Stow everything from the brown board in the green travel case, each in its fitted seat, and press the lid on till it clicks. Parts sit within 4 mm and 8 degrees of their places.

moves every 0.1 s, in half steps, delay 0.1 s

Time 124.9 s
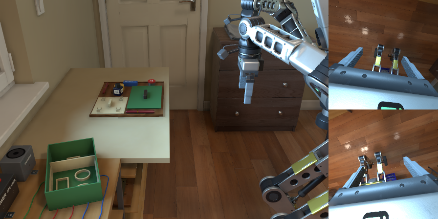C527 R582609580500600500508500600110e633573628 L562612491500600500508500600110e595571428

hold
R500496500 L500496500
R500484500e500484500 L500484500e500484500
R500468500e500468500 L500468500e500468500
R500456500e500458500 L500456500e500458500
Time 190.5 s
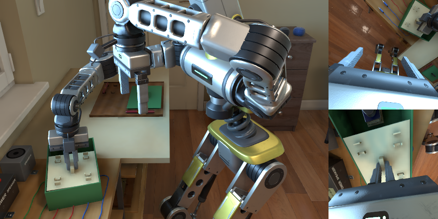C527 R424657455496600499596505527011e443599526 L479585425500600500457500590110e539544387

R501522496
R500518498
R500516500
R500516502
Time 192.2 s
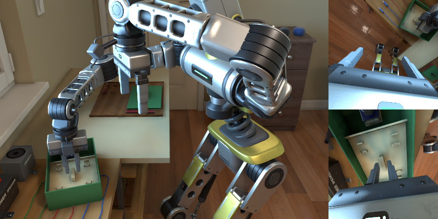C527 R425657455500600500597500525022e443600524 L479585425500600500457500590110e539544387

R526446570500534500500
R530462583500538498500
R533476590500540498500e500486595
R535484592502538500500
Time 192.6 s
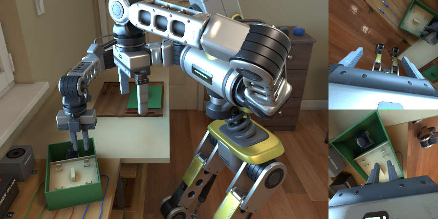C527 R430647471500600499600500500022e441595540 L479585425500600500457500590110e539544387

R535492594502538498500
R535496594500540498500
R535500594500540498500
R535502594500538498500
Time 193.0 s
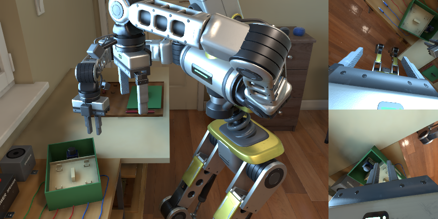C527 R438645491499600499596500472022e444594560 L479585425500600500457500590110e539543387

R535502594502538498500
R535500594502540498500
R537500594500540500500
R537502594500538500500
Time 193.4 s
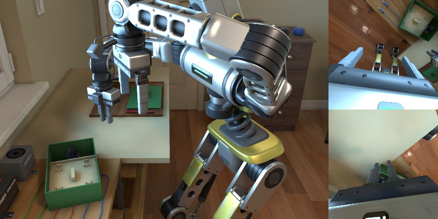C527 R445645511500600500584500445022e452593580 L479585425500600500457500590110e539543387

R535502592500538498500
R533500592500538498500
R533500594502538498500
R535500592502538500500
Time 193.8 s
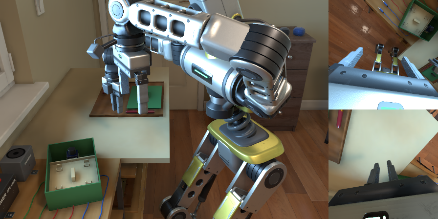C527 R452645531500600499565500424022e469592599 L479585425500600500457500590110e539543387

R535504592500538500500
R535506592500538498500e622488550
R535510592500538498500e624490534
R533516590500538500500e626490522
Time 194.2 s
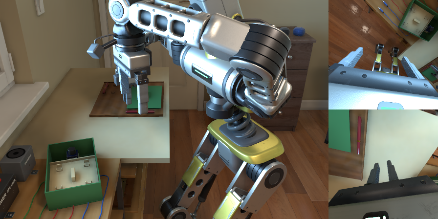C527 R460646551500600499541499409022e494588612 L479585425500600500457500590110e539543387

R534526588502538500500
R530538583502538500500
R524552570500536500500
R520562555500532500500
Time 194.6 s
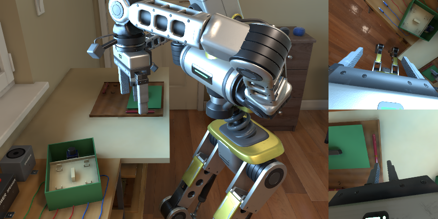C527 R467653569500600499513500401022e519585615 L479585425500600500457500590110e539544387

R512556532502520498500e516502500
R506542513e496506501
R499524504
R500512502
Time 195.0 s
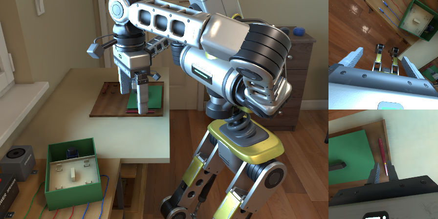C527 R469664575500600500501500400022e524584614 L479585425500600500457500590110e539543387

hold
hold
hold
R501516496
R501530494500500502500
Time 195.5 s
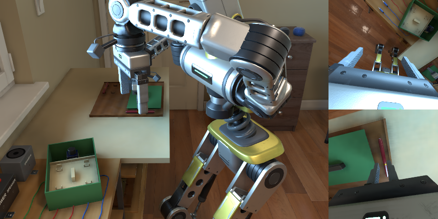C527 R469665575500600500501500400022e524584614 L479585425500600500457500590110e539543387

R500532498
R500522500
R500512500
hold
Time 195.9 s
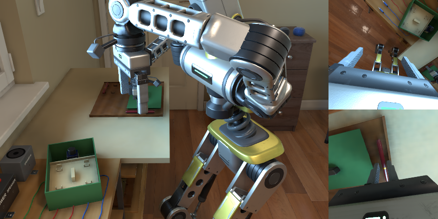C527 R469670574500600500501500400022e521585614 L479585425500600500457500590110e539543387

R500500500500500500503
R500502500500500500478
hold
hold
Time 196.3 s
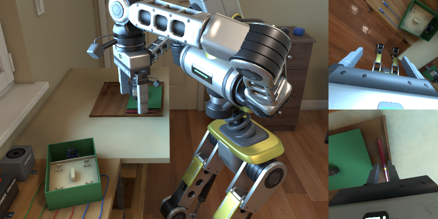C527 R469671574500600500501500400017e520585614 L479585425500600500457500590110e539543387

hold
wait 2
R500476500
R498448498
R494422485500488500500e517502496
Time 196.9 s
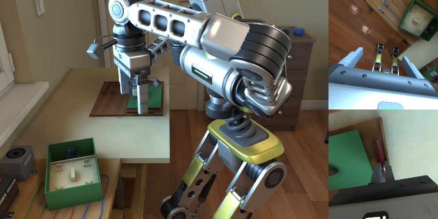C527 R469670574500600500501500400011e521584614 L479585425500600500457500590110e539543387

R487412468500476500500e494508499
R477416448500468498500e455512504
R468430429500462498500e415512504
R462450416500460500500e385518495
